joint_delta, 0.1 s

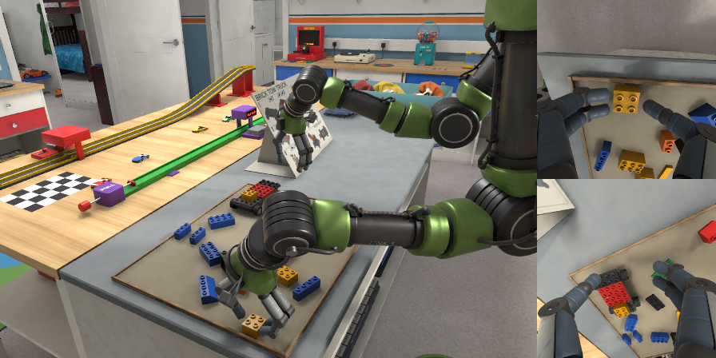R joints -27 22 88 -23 -77 -146, 602 2 118, 0 0 -100, -99 15 0, 72, tips 0 -45 145, 12 44 147, -12 44 147. L joints 49 -16 115 26 -68 138, 331 442 19, 0 0 -100, 99 17 0, 40, tips 0 29 129, 12 -28 131, -12 -28 131. Torso joints 616. Base. Camera -46 802 533, 62 -67 -41, -74 -67 -3

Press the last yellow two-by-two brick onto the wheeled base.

R500500500500500500501t500501500i500500500m500500500 L499500490502511495501t500500500i500500500m500500500 B500500500
